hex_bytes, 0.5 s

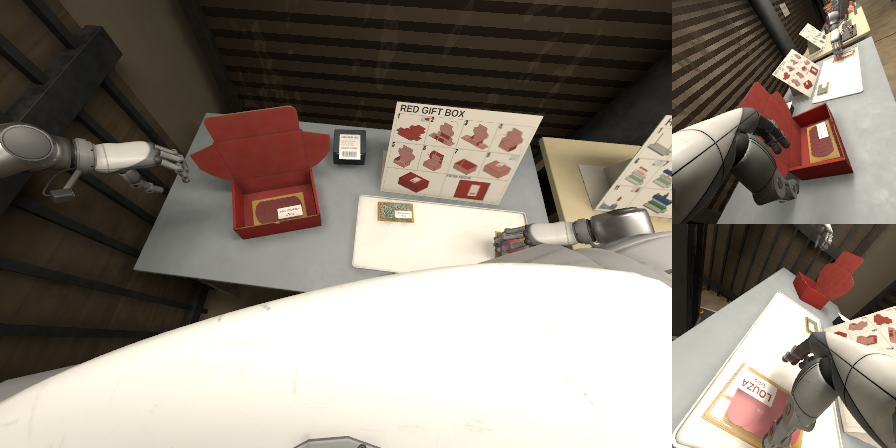R 554 741 250, -4 100 -3, -97 -3 25, 104, tips 9 -12 132, 25 109 136, 7 114 135, -11 115 131. L -404 527 354, 12 99 7, -84 14 -52, 49, tips 13 -18 134, 25 -84 135, 6 -84 135, -12 -84 131. Base. Head -14 65. Camera 807, 0 91 42, 100 0 0

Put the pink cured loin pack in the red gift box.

80276F97480080080000080080080080080080080080080080080080080080080080080080085A800800800800800800800800800800800800800800800800800
